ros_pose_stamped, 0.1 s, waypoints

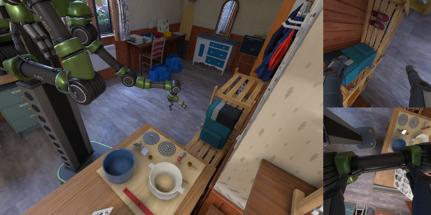R 259 -215 1450, 0 0 -100, 100 0 0, 126, tips 0 -75 146, 12 74 147, -12 74 147. L 685 442 851, 45 16 -88, -89 4 -45, 126, tips 0 75 145, 12 -74 147, -12 -74 147. Base. Camera 848 -574 1654, -23 75 -62, 94 34 7
right_pose: {position: {x: 0.2592, y: -0.2153, z: 1.4498}, orientation: {x: 0.707, y: 0.707, z: 0.000, w: 0.001}}
right_gripper: {position: 0.1261}
right_thumb: {thumb_x: 0.0000, thumb_y: -0.0748, thumb_z: 0.1456}
right_index: {index_x: 0.0115, index_y: 0.0736, index_z: 0.1467}
right_middle: {middle_x: -0.0115, middle_y: 0.0736, middle_z: 0.1467}
left_pose: {position: {x: 0.6851, y: 0.4423, z: 0.8512}, orientation: {x: -0.685, y: 0.685, z: -0.106, w: 0.224}}
left_gripper: {position: 0.1261}
left_thumb: {thumb_x: 0.0000, thumb_y: 0.0752, thumb_z: 0.1454}
left_index: {index_x: 0.0115, index_y: -0.0741, index_z: 0.1465}
left_middle: {middle_x: -0.0115, middle_y: -0.0741, middle_z: 0.1465}
base: {forward: 0.0000, left: 0.0000, turn_left: 0.000}

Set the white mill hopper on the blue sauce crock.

right_pose: {position: {x: 0.2650, y: -0.2137, z: 1.4493}, orientation: {x: 0.707, y: 0.707, z: -0.001, w: 0.000}}
left_pose: {position: {x: 0.6886, y: 0.4433, z: 0.8486}, orientation: {x: -0.685, y: 0.685, z: -0.104, w: 0.224}}
base: {forward: 0.0388, left: 0.0126, turn_left: -0.095}
